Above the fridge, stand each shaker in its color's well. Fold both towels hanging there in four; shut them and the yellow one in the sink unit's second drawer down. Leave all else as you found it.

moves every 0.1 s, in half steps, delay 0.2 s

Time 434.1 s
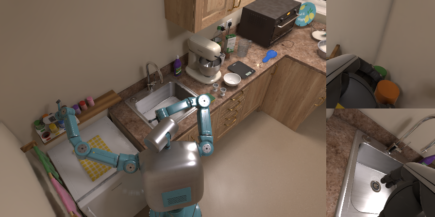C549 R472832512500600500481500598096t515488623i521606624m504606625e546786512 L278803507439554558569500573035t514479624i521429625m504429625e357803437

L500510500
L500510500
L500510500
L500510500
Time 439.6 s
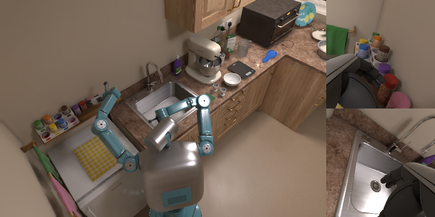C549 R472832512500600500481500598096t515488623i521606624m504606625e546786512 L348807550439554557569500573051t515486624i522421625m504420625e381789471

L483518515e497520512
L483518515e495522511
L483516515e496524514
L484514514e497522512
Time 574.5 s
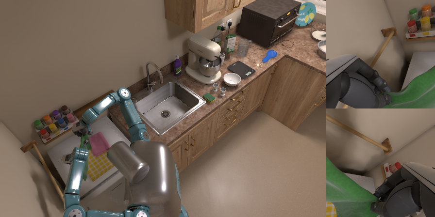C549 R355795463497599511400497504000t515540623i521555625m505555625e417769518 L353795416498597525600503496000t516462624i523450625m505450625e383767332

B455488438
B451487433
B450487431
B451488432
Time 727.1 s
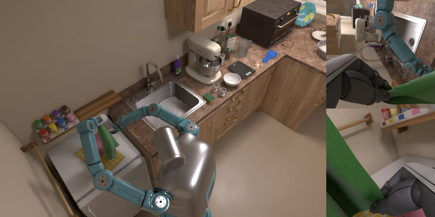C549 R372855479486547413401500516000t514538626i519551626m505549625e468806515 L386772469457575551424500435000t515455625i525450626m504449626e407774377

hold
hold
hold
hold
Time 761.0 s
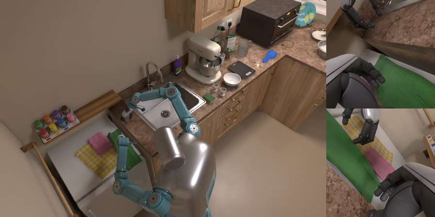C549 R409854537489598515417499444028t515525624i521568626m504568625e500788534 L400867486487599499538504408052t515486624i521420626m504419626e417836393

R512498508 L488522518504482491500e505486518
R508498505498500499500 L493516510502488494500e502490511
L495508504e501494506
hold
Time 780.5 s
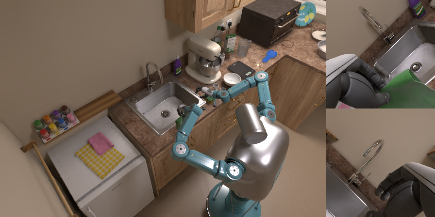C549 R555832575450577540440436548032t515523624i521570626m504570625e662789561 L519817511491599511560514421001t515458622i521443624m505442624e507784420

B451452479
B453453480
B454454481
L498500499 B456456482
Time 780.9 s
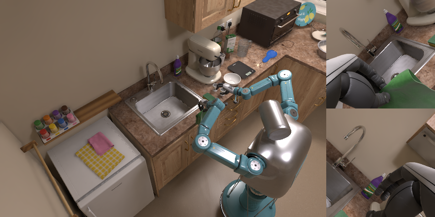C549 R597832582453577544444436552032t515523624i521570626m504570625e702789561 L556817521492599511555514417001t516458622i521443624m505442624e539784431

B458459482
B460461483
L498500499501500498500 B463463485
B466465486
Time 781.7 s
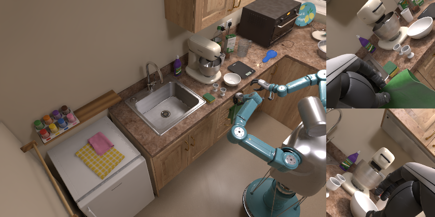C549 R663832588457577548449436557032t515523624i521570626m504570625e766789556 L616817531494599512546514412001t516458622i521443624m505442624e589784443

B482481492
B486485494
B489489496
B493493497
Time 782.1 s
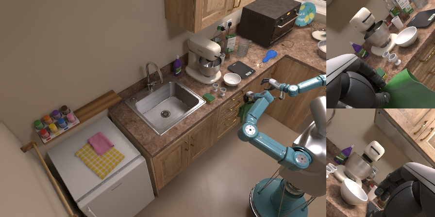C549 R682832588459577550451436559032t515523624i521570626m504570625e784789553 L634817533494599513543514411001t516458622i521443624m505442624e604784446

B497496498
hold
hold
hold
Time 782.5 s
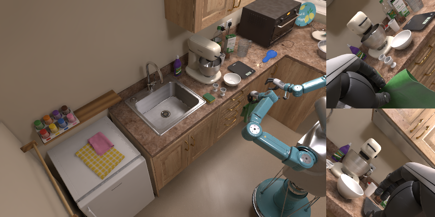C549 R689832588460577550452436559032t515523624i521570626m504570625e790789552 L640817533494599513542514410001t516458622i521443624m505442624e609784447

hold
hold
hold
hold
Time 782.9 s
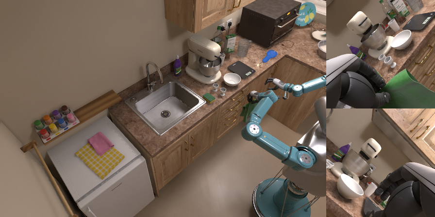C549 R688832588460577550452436559032t515523624i521570626m504570625e790789553 L640817533494599513542514410001t516458622i521443624m505442624e609784447

hold
hold
R500508500e505526503 L500508500e497520505
R499520502e510558507 L499520502e493544510
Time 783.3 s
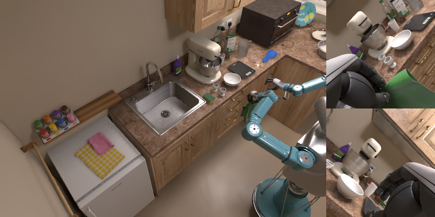C549 R688832588460577550452436559032t515523624i521570626m504570625e790789553 L640817533494599513542514410001t516458622i521443624m505442624e609784447

R499532502e512576508 L498532503e492560516
R499540502e510582507 L499538502e491568518
R500550500e507584507 L500548500498500499500e491576518
R499550502500500500500e506576506 L499550502e492570516
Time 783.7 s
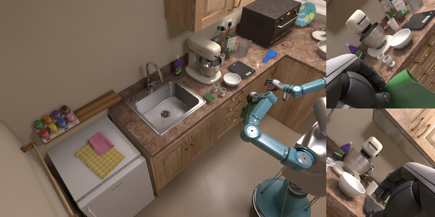C549 R688836589460577550452436560032t515523624i521570626m504570625e791799554 L639821534494599513542514410001t516458622i521443624m505442624e608792449

R499542502e503562507 L499544502e491558513
R500538500e503558507 L500538500e491554513
R500540500e503560507 L500538500e492556516
R500544500e501562506 L502542501e492560516
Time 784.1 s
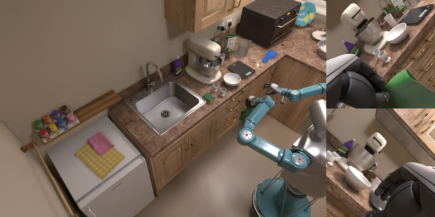C549 R688846589460577550451436560032t515523624i521570626m504570625e792815555 L639831534495599512542513410001t516458622i521443624m505442624e606806452

R500540500e501556506 L502540501e492556516
R500540500e501556506 L500540500e492556516
R499544502498500499500e500558507 L498544499e492558516
R499542502e500556507 L500542500e492556516
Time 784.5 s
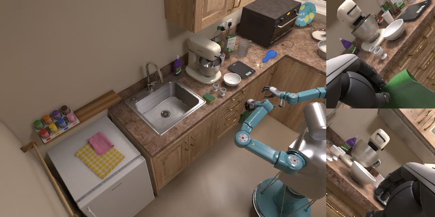C549 R688855589460577550451436560032t515523624i521570626m504570625e793828556 L639840534495599512542513410001t516458622i521443624m505442624e604819455

R500540500e501554506 L500540500e493556519
R501540498e501554506 L500540500e493556519
R498540499e500554507 L500542500e493556519
R500540500e500554507 L500538500e493554519
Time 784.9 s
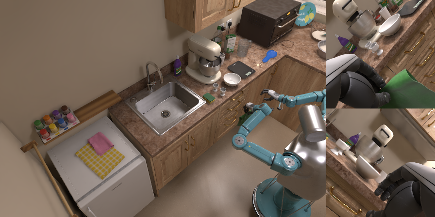C549 R688864589460578549451437560032t515523624i521570626m504570625e793840558 L639849534495599512542513410001t516458622i521443624m505442624e602831459

R500542500e501556506 L500540500e493558522
R500540500e501554506 L502540501e495558523
R500538500502500501500e500552504 L501540498e495558523
R501536498e501552506 L501536498e495556523
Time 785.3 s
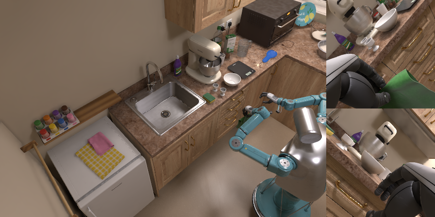C549 R688873589460578549451437560032t515523624i521570626m504570625e793851559 L639858534495599512542513410001t516458622i521443624m505442624e601843463

R501532498e501552506 L501532498e497556527
R500522500e500548504 L501522498e500548526
R501512498e499534502 L501512498502500501500e502534518
R501502498502500501500e501518498 L503502499e503516509
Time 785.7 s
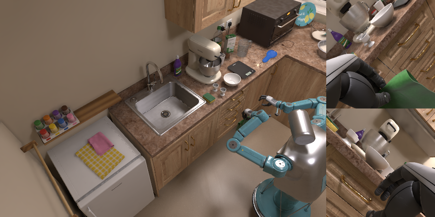C549 R688881589460577550451436560032t515523624i521570626m504570625e793863560 L639866534495599512542513410001t516458622i521443624m505442624e600856468

Le502504504
L500502500
R500502500
hold
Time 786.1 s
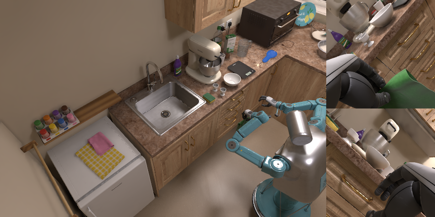C549 R689882588460576550452436559032t515523624i521570626m504570625e793867560 L640867533494599513542514410001t516458622i521443624m505442624e600860471

hold
hold
hold
L500500500
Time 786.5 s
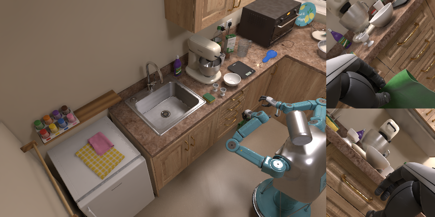C549 R689882588460576550452436559032t515523624i521570626m504570625e793867560 L640867533495599513542514410001t516458622i521443624m505442624e600860471

hold
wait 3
R493516507502500501500t500499500i500501500 L498498499
R483532515503500502500 L497496501502500501500e494488491
R472552525504500505500 L494492501503500502500e490480489
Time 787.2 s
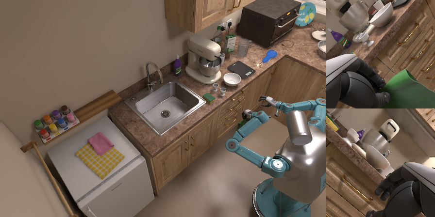C549 R688882589459576550452435559032t515523624i521570626m504570625e793867560 L640867533495599513542514410001t516458622i521443624m505442624e600860471

R465566532506500506500 L491488499505500503500e488478485
R462574537507500507500 L491488499505500503500e489480488
R462574537507500507500 L493486500505500503500e490480489
R463576535508500505500 L496486500503500502500e492480490
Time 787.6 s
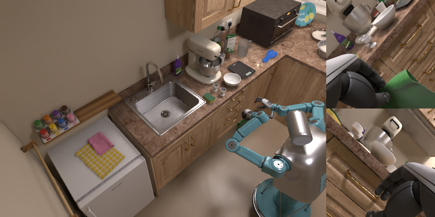C549 R682894595457573553454432557033t515523624i521571626m504570625e789874561 L638865534493599516542517411001t516458622i521443624m505442624e599857469

R462574537508500505500 L493486500503500502500e493480488
R458570539507500507500 L491486499505500503500e493480486
R456566543506500506500 L493486500e491482487
R456564546507500504500 L493486500504500500500e493480488
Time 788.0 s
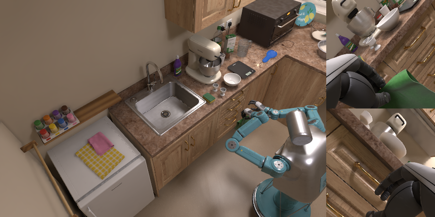C549 R674909603454568557457427553033t515523624i521571626m504570625e781886561 L637862534491598519542521412001t516458622i521443624m505442624e597852466

R455560547505500503500 L494486501504500500500e493482488
R460554543504500505500 L494486501503500502500e495482490
R466544538504500505500 L496488500503500502500e496480488
R474534529503500502500 L497492501e496480488
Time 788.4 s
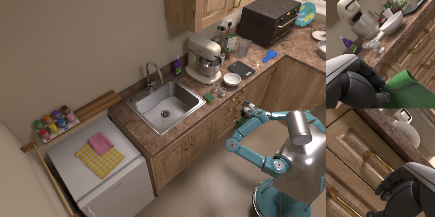C549 R664923613451564560460423550033t515523624i521571626m504570625e770896559 L635859534490597522541524412001t516458622i521443624m505442624e595848464

R483520520 L497496501e497484491
R492510509 Le498494496
hold
hold
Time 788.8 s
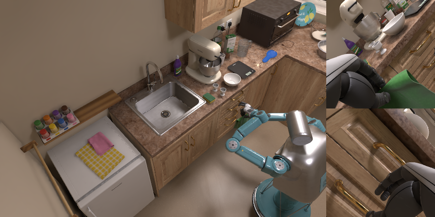C549 R659929618450562561461422548033t515523624i521571626m504570625e761901557 L635857534489597523541525412001t516458622i521443624m505442624e595844462

L500498500502500501500
hold
hold
hold
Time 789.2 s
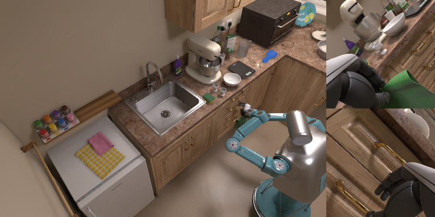C549 R659929619450562561461422548033t515523624i521571626m504570625e760901557 L635857534489597523541526413001t516458622i521443624m505442624e594844462

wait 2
R497504505t500502500i500498500m500499500
R495510508t500504500i500496500
R489514514t500501500i500499500
R484518518
R483520520502500501500
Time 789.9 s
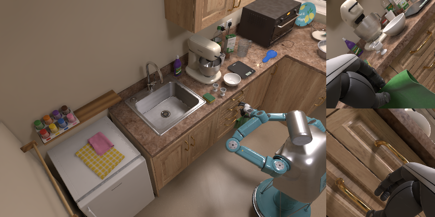C549 R658931620450562561461422548029t515525624i521568626m504570625e759901557 L634857534489597523541526413001t516458622i521443624m505442624e594844462

R484522518
R486518517
R487516516
R490512512
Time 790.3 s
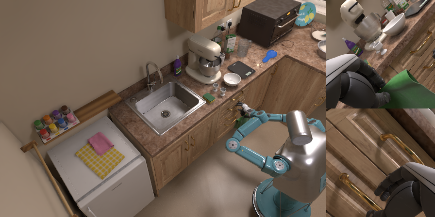C549 R655935624450561561461421547030t515524624i521570626m504569625e753903556 L634857534489597523541526413001t516458622i521443624m505442624e594844462

R493508507
hold
hold
hold
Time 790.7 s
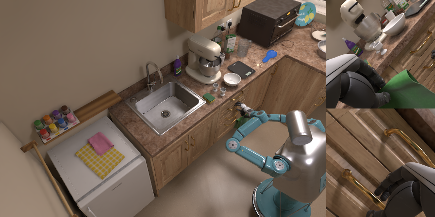C549 R653937626450561561461421547030t515524624i521570626m504569625e748904556 L634857534489597523541526413001t516458622i521443624m505442624e594844462

Rt500504500i500494500m500495500
hold
Rt500504500i500494500m500495500
Rt500504500i500494500m500495500
Rt500504500i500494500m500495500
Rt500504500i500493500m500495500
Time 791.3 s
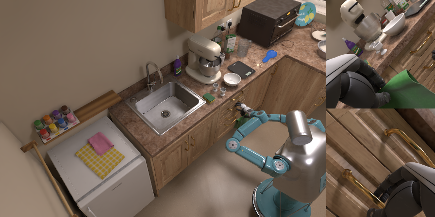C549 R653937626450561561461421547021t515528624i521564626m504565625e748904556 L634857534489597523541526413001t516458622i521443624m505442624e594844462

Rt500504500i500493499m500495500
Rt500504500i500499499m500495500
Rt500504500i500500499m500500499
Rt500504500m500501499
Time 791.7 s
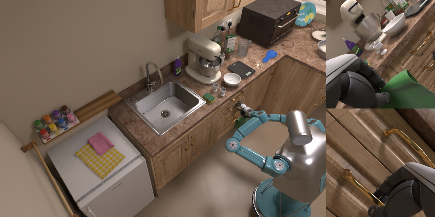C549 R653937626450561561461421547011t515532624i521558626m504559626e748904556 L634857534489597523541526413001t516458622i521443624m505442624e594844462

Rt500504500
Rt500504500
Rt499500500
Rt501512496i499490497m500495498
Rt503524489i499482493m500491496
Rt504532483i499477489m501488494
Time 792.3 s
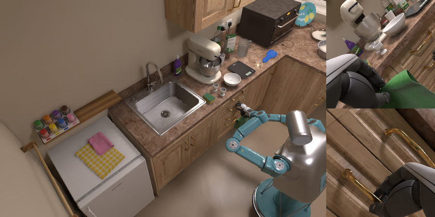C549 R653937626450561561461421547007t515537625i521559626m504560625e748904556 L634857534489597523541526413001t516458622i521443624m505442624e594844462

Rt504530484m501489495 L501500498
Ri499478489m501489495
hold
Rt503526487
